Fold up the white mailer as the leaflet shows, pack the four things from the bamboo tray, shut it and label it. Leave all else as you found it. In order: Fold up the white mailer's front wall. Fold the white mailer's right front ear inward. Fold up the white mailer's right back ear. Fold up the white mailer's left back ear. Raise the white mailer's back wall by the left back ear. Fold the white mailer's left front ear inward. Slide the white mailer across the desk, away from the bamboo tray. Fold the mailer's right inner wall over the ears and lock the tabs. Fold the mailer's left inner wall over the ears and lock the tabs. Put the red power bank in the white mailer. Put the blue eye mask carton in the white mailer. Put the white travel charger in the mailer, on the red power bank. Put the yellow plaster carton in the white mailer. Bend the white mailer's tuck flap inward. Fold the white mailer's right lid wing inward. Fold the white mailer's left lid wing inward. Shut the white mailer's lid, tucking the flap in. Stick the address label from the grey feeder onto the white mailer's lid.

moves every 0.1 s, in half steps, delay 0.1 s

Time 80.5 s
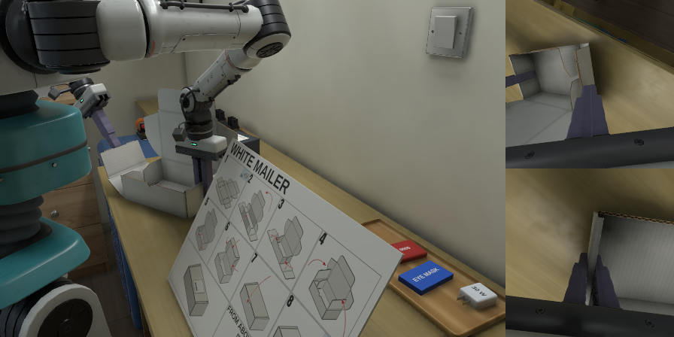C522 R467619488501600500416501554009e504511438 L401595531548582469431557545000e304513525

L454498530506500511500
L433532544511500517500
L432566545514500520500
L443588536512500521500
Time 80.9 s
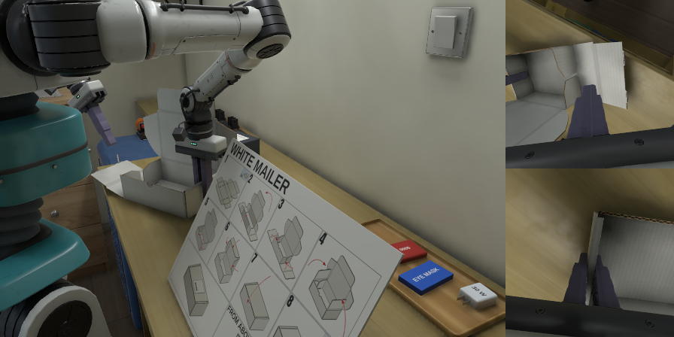C522 R466619488500600500416500554009e504511438 L394596535542587473427550547000e301512524

L461596526511500517500
L483590511509500512500e532516516
Re498494501 L505572496505500507500e534516515
L530538482497500493500
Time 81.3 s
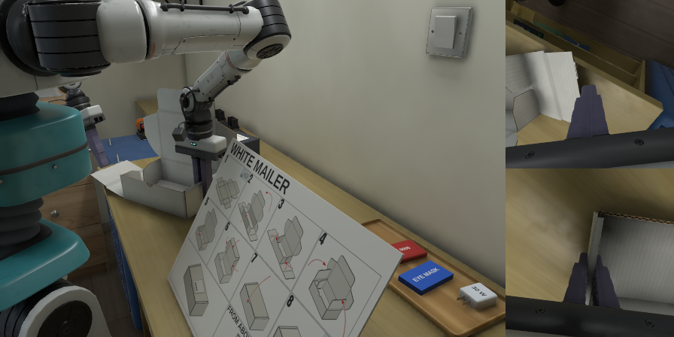C522 R466619488500600500416500554009e504511437 L385616541531593479422537551000e306516526

L546508470487500477500
L550476468479498467500
L549452466475500462500
L544444470476502464500
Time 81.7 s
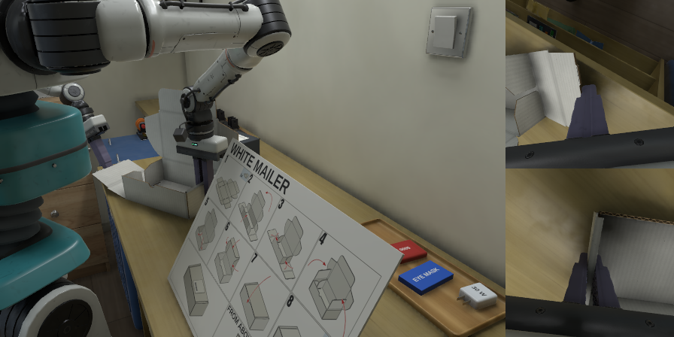C522 R467619488501600501416500554009e504510437 L392619536543586472428551546000e307521526

L531446480480500469540
L517466489488500481540
L506488498497500493540
L502498499499500498540
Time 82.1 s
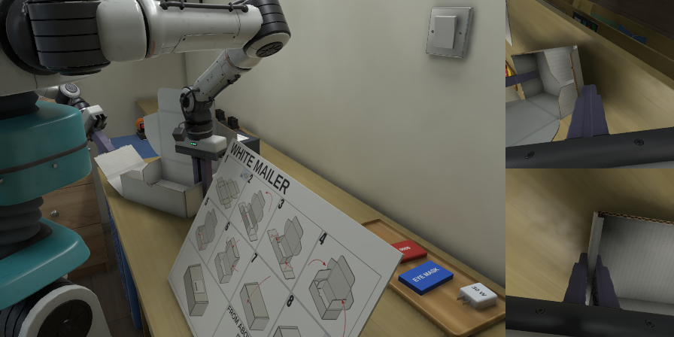C522 R466619488500600500416500554009e504510438 L400609531560570461441572538000e304524523

L500500500500500500540
L500500500500500500533
hold
hold
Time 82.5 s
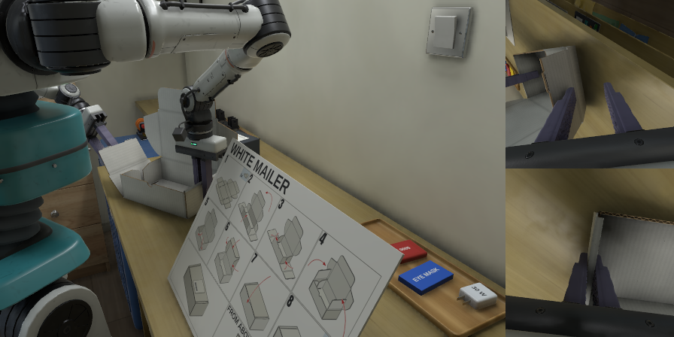C522 R467619488500600500416500554009e504510438 L400608531560569461442572538046e304524523

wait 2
L519490488499500498500
L539482474
L552486468499500498500e522496513
L557494464e529500515
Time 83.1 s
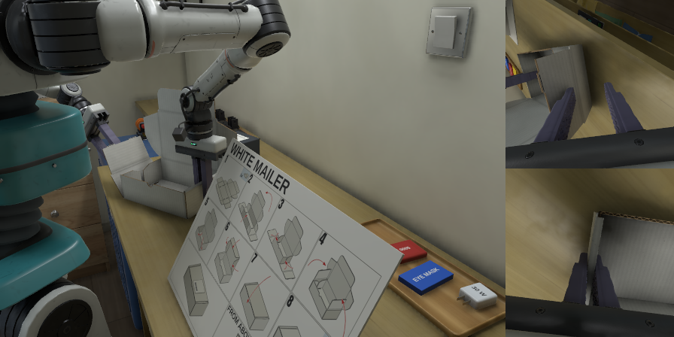C522 R467619488500600500416500554009e504510438 L402607530561569461442573538048e305524524

L555494464501500502500e532498516
L551490466501500504500e532492516
L544490470505500509500
L539490474507500512500
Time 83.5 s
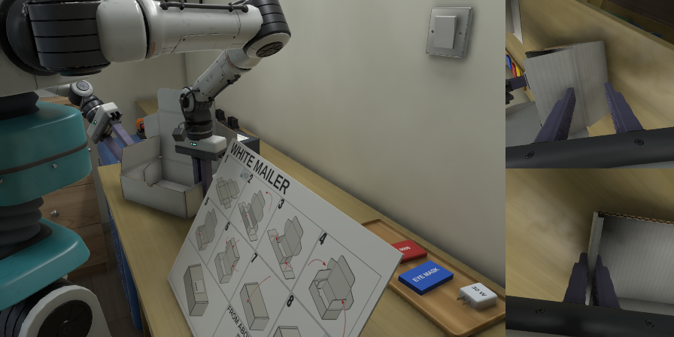C522 R467619488500600500416500554009e504510438 L416605521560570461442572538047e311523527

L527494481
hold
hold
hold
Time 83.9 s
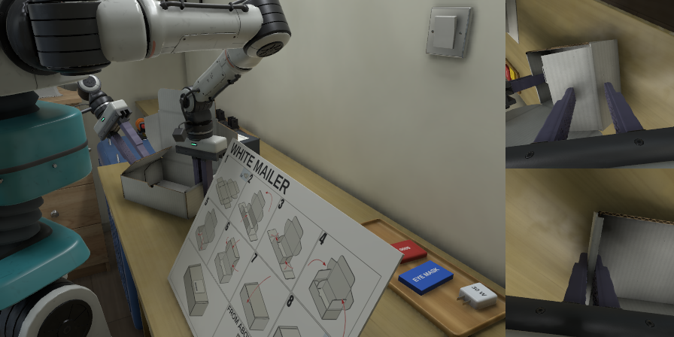C522 R467619488501600500416501554009e504510438 L421603518557574463438567540048e317520530

L506508493514502520500
L510514492526502541500
L511524494531500548500e615428527
L504532499532500550500
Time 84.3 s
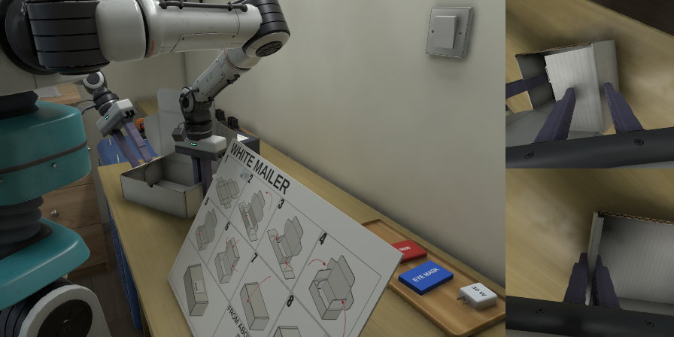C522 R467619488501600500416501554009e504510438 L422604517545584471429554546048e325514533

L499540503533500554500
L497544503536500555500
L488546509535500553500e641506472
L480546516533500547486e612528468
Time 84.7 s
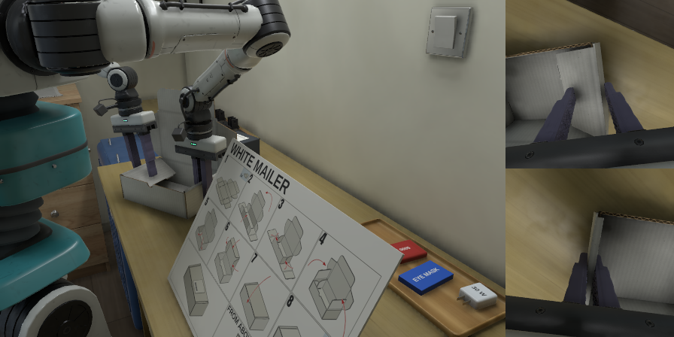C522 R467619488501600500416500554009e504510438 L423612516508600494417510554048e356504533

L476530516520500531500e561524479
L477512513509500512460
L485502510503500503460
L488504507501500504490
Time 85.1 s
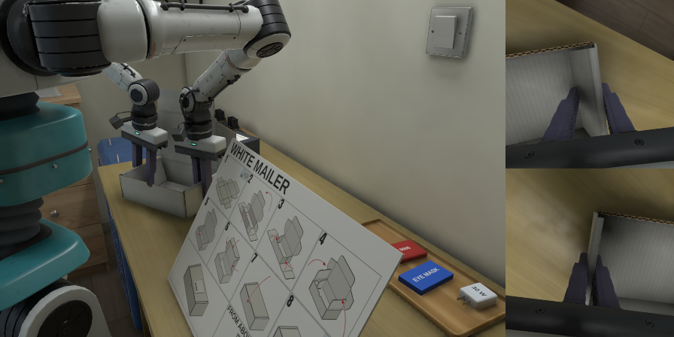C522 R466619489500600501416500554009e504510438 L419618519486599510417483554029e370508529

L496504501502500506492
L496506501505500507492
L494508502507500512492
L493508503511500517500
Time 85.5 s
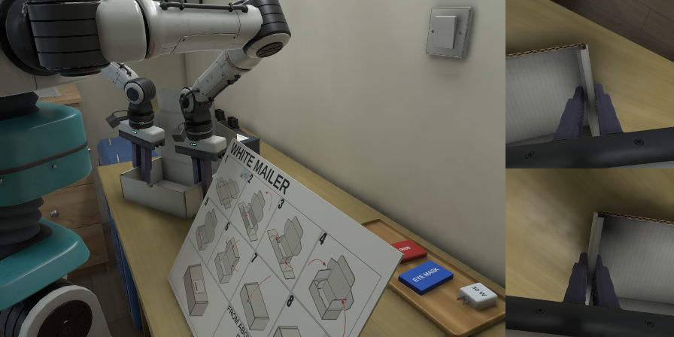C522 R467619488500600501416500555009e504510438 L418618519487599509417485554018e368508530

L491512504513500523500
L489514504516500526500e555526475
L489514504516500526491e550530475
L488516502514498525491e548530475
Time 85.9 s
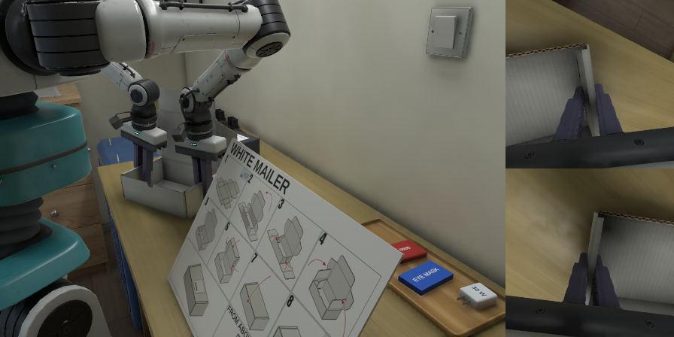C522 R467619488501600500416500555009e504510438 L418618520482598512418479553019e371509528

L490516502512498521490e543526477
L490516502511500517490
L490516502508500516490
hold
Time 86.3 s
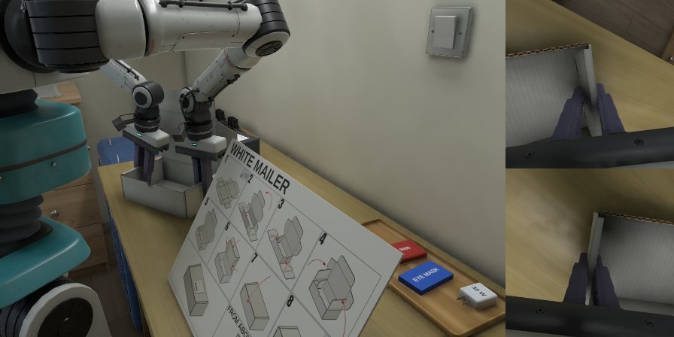C522 R467619488501600500416500555009e504510438 L418618520478596515419474553022e373511527

hold
hold
R501502502500500500500
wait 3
R501502502500500500519 L490516502508500516516
hold
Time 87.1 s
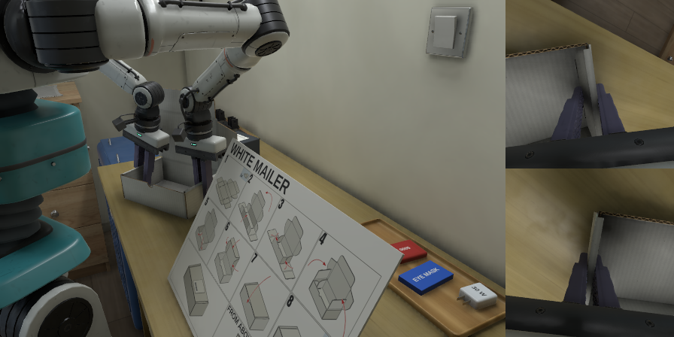C522 R467619488501600500416501555009e504510438 L418618520478596515419473553022e374511527

hold
hold
hold
R502500499
R499486498 L500486500500498500500
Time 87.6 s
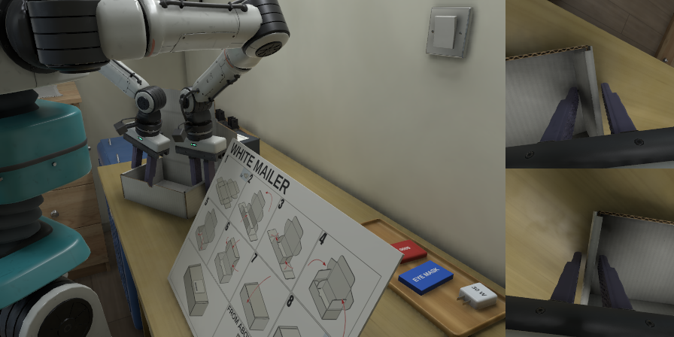C522 R467619489501600500416500555028e504510438 L417620520474595517421469552038e376513526

R498454501501498502500 L504454499488498481500
R498428501 L507422497479500467500
R497420499 L508410493475500462500
R515432490 L499422498476492464494e383462525
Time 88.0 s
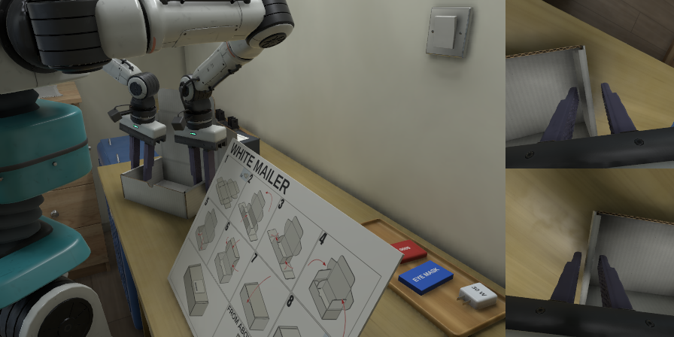C522 R467610489500600501416499554028e505505436 L418611520485598510417483553038e365507531

R559456469 L478448515473472468500
R593474452 L459470526470456471500
R607482443498502501500e540484408 L452478531467452474500
R606486441499504498540 L458478531464452477500
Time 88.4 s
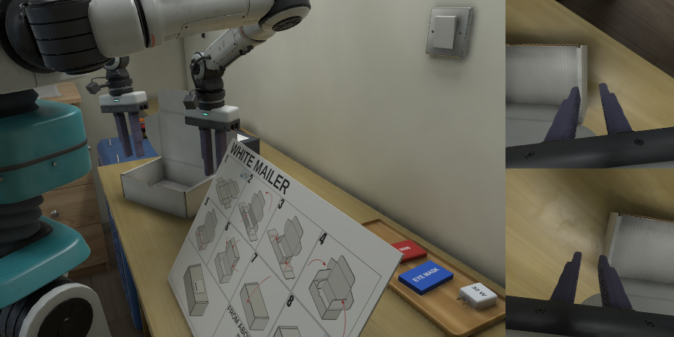C522 R475599484500600501416499554028e512499423 L415599521509599492410511541032e336503534

R606492441499508498540 L471482530461454481500
R606500441501514497540 L483486530457456482500
R606508441500520496540e514520413 L494488528454458485500
R606514441502524495538e508526420 L501488525450462487500
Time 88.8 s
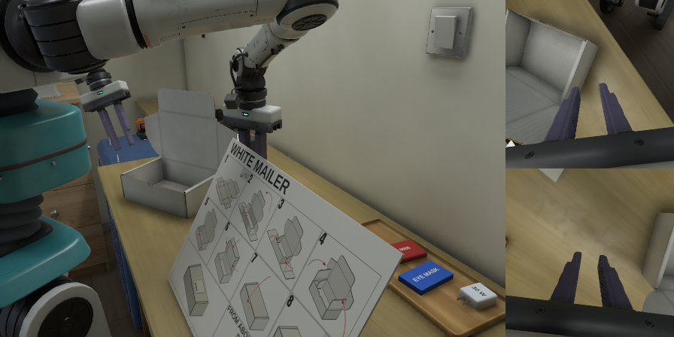C522 R499596471500600501419499558028e518498402 L407594528532591472406533500032e315509530

R606518441502526495500 L507488525448464488500
R606518441502526495500 L512488525446464488500
R606518441502526495500 L514488527447466490500
R606518441502526495500 L517488528447466490500e516552496
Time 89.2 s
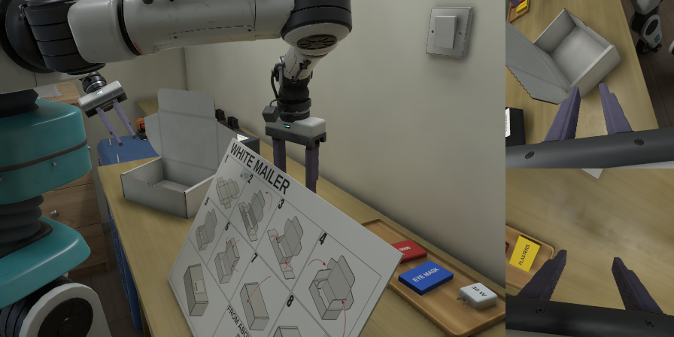C522 R525600456504600503432500574074e519503385 L408591535554568451417533455032e314517529

R606518441502526495500 L517486528446466488500e514566491
R604516441503526492500 L514488531446466488500e513572484
R606516441503526492500 L515488533446466488500e514572482
R606518441502526495500 L512490527456472491500e513558482
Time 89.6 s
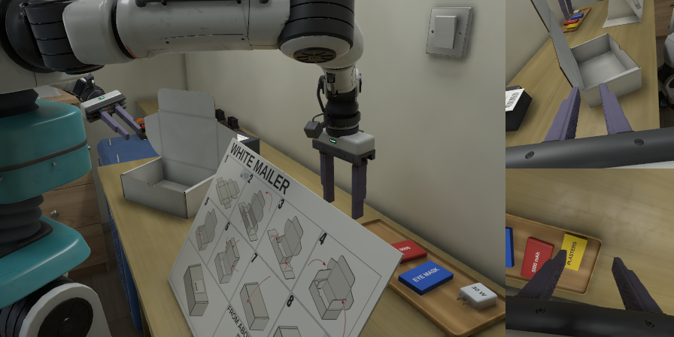C522 R549604443508600504449501586074e518505376 L411588542572541444435514425032e317530527

R606518441502526495500 L508496514477486496500
R589512452502522495500
R548506473 L500500500
R512502493501504497500
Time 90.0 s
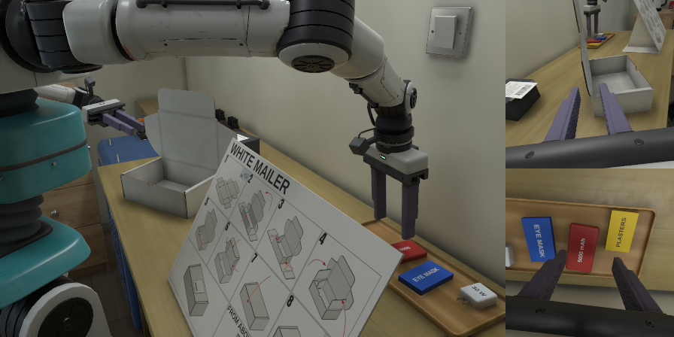C522 R569607431512599504464500593074e518508376 L413587545581526447445500416032e319538525

hold
hold
hold
R498524494500498500497
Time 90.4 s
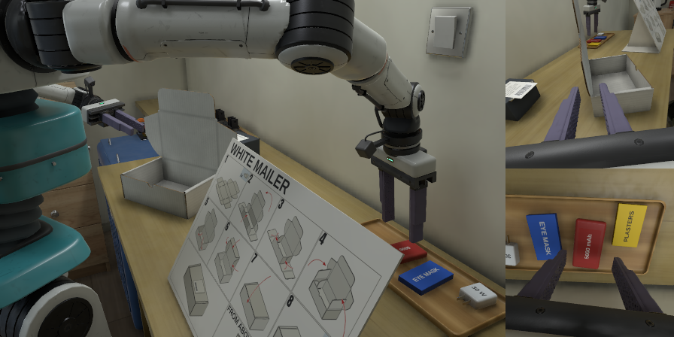C522 R572608429513599505468500595074e518508376 L412587545581526447445500416032e319538525

R496546491500496500500
R496548491
R499540496
R497534499
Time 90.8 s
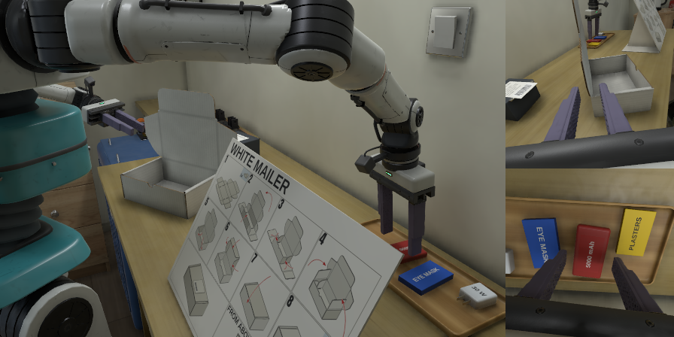C522 R572615427513599505466500594074e518511377 L413587545581526447445500416032e319538525

R498530501
R502518499
R501518497497500499497
hold
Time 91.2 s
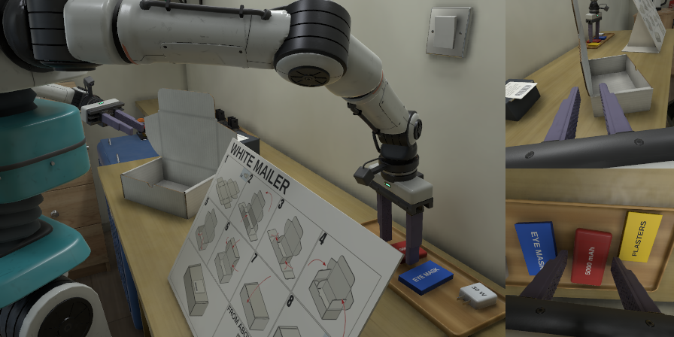C522 R572619427513599507466498594071e518513379 L412587545581526447445500416032e319538525

R502518495496500500497
hold
R502516493493500498497
hold
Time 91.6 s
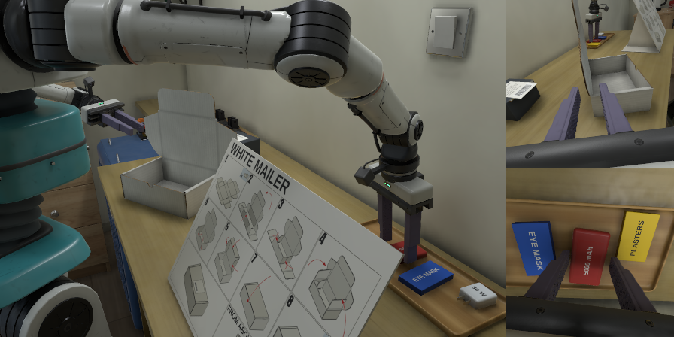C522 R571619428512599508466497594065e518513379 L412587545581526447445500416032e319538525

R502516493495500498497
hold
R502516493495500498497
hold
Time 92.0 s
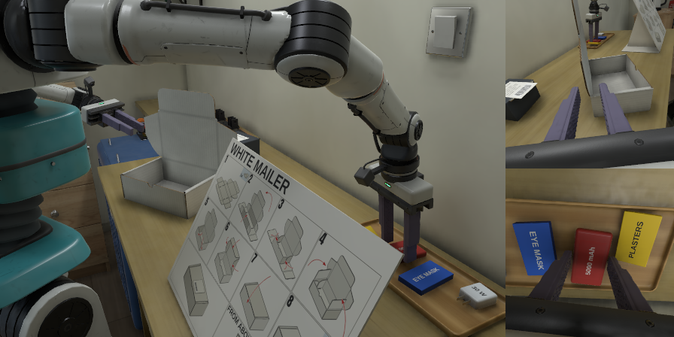C522 R572619428513599507466497594058e518513378 L412587545581526447445500416032e319538525

R500512500496500500497
R500504500
hold
hold
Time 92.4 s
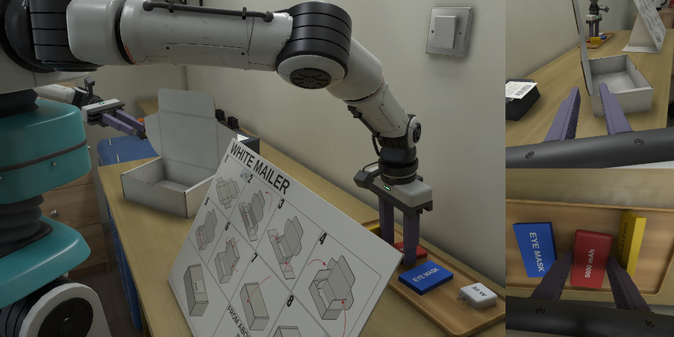C522 R572621427513599505466499594056e518513380 L412587545581526447445500416032e319538525

R500488500
R500458500
R500448500
R499470498
hold
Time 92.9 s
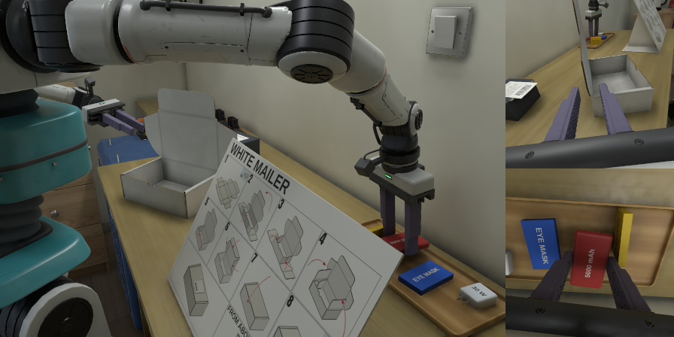C522 R572614427513599505465500594056e518510376 L412587545581526447445500416032e319538525

hold
hold
R499466498
R494436502500498500500
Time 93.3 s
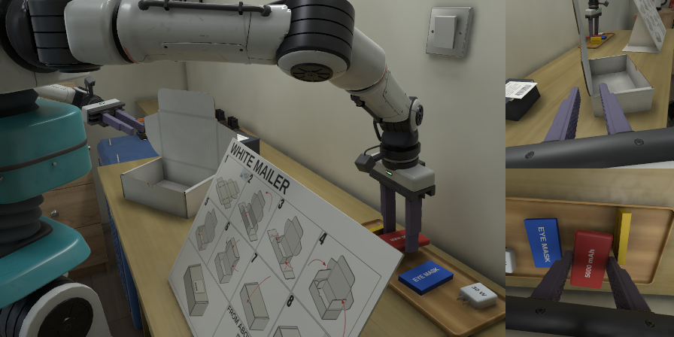C522 R572613427513599505466500594056e518510376 L413587545581526447445500416032e319538525

R467436521500492500500
R436456541500484500500
R417476557500478500500
R407488565500474500500
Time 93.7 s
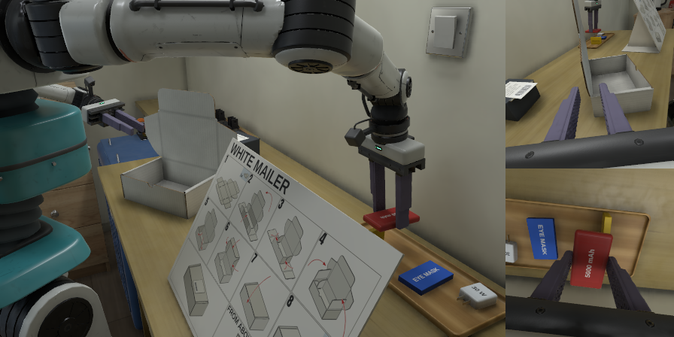C522 R565601432513599506460500591056e517507370 L412587545581526447445500416032e319538525

R404492568500474500500
R403494567501474502500e505490530
R403494567501474502500
R404492568501474502500
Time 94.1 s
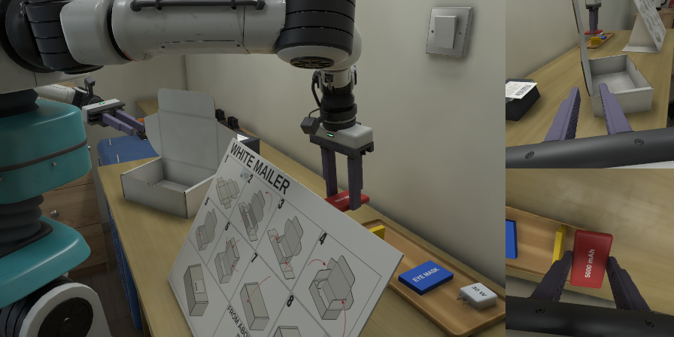C522 R544599446512599508442500582056e517506373 L413587545581526447445500416032e319538525

R403494567499476503500
R403494567500476500500
R403492567500474500500e505490569
R403492565501474502500e502488572
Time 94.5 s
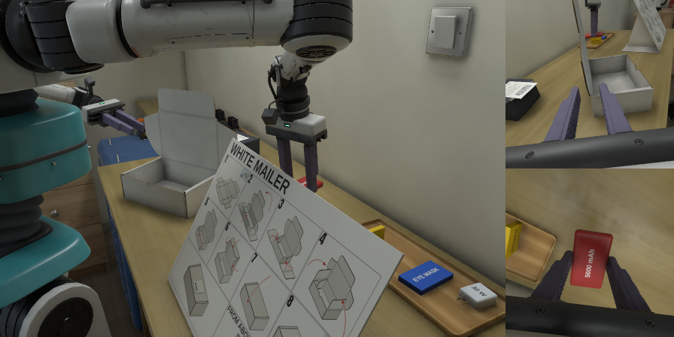C522 R525598460510599510429500571056e519504385 L413587545581526447445500416032e319538525

R402494563501478502500e498490574
R400496559501482502500e493496578
R398498552e487498580
R394500547500496500500e480500589
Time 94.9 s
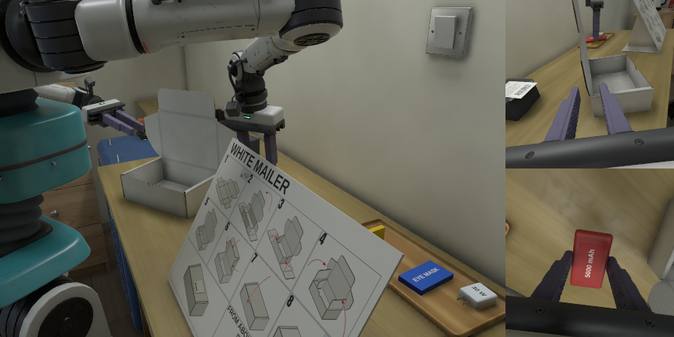C522 R500596475508599512417500556056e519502402 L413587545581526447445500416032e319538525

R397502550e473502593
R402502552e469504589
R405504553e462508587
R405504555e452510589
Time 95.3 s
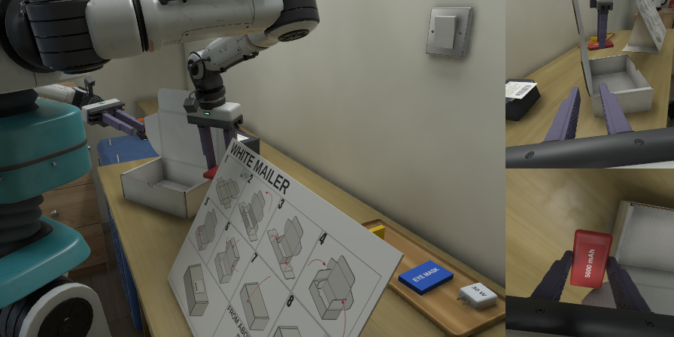C522 R477597486508599511416501554056e513503422 L412587545581526447445500416032e319537525

R405504555e446508584
R405502555
R405502555
R405504555
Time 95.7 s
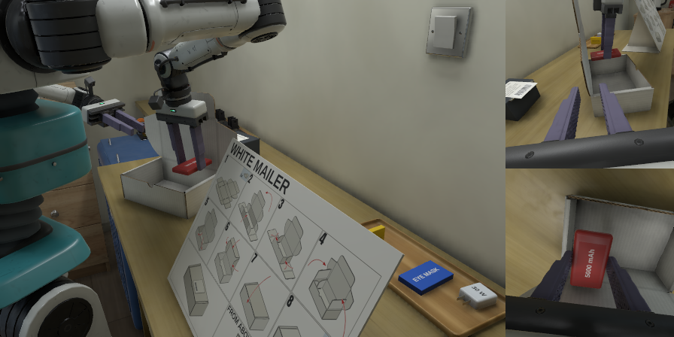C522 R456598499508599511416501554056e501505442 L413587545581526447445500416032e319538525

R410512551
R423524544
R453546528
R481568512
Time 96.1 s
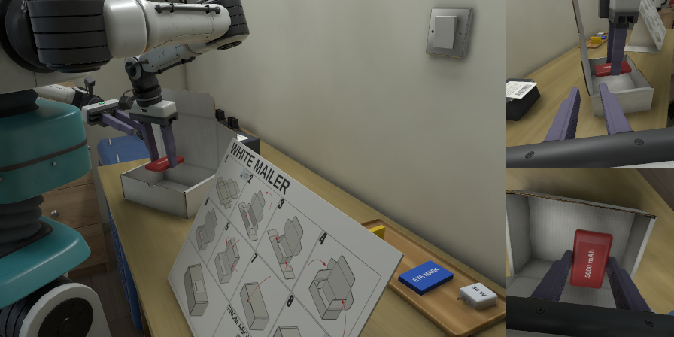C522 R436601510508599511416501554056e485510456 L412587545581526447445500416032e319538525

R497576503
R502570499
R502554499 L500500500
R500536500503500501509
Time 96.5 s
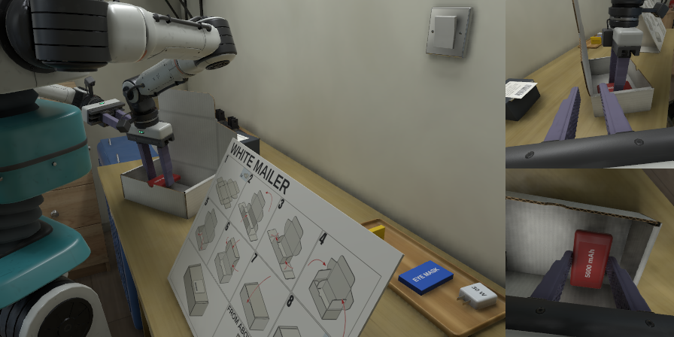C522 R434617512508599511416501554056e480519458 L413587545581526447445500416032e319538525

R500516500
R502504499500500500500
hold
hold
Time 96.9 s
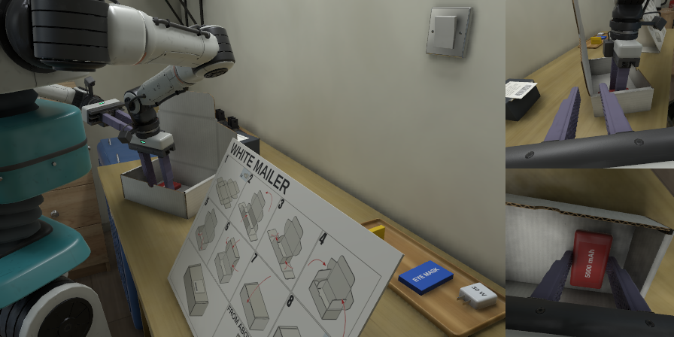C522 R434621512507599512416500554062e479522458 L413587545581526447445500416032e319538525

hold
hold
hold
R500458500
R500418500
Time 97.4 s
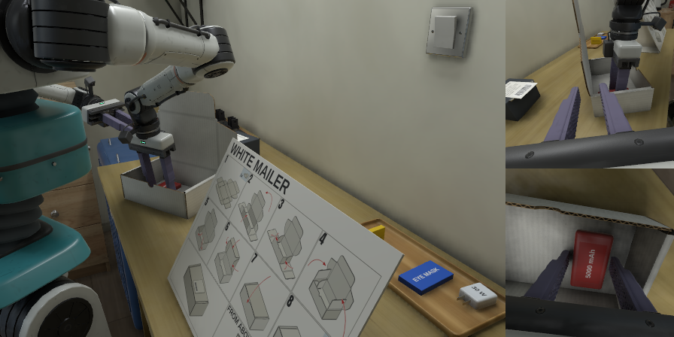C522 R434621511507599512416500554065e479522458 L413587545581526447445500416032e319538525

R506406498
R516412492
R550438473
R583468454
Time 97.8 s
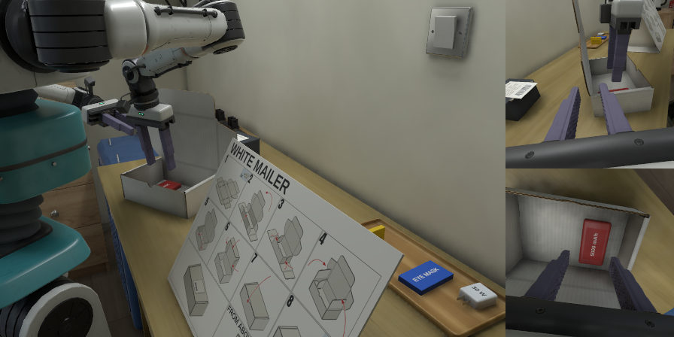C522 R437601510507599512416499554065e484511456 L412587545581526447445500416032e319538525

R602486442
R606494441
R606496441e570482414
R608498440e559482413
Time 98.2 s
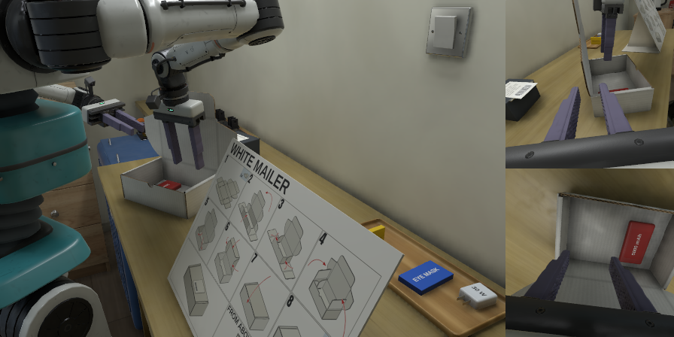C522 R459597498507599513416499554065e502506441 L413587545581526447445500416032e319538525

R608496440
R606496441
R605498439
R605500439499502498504
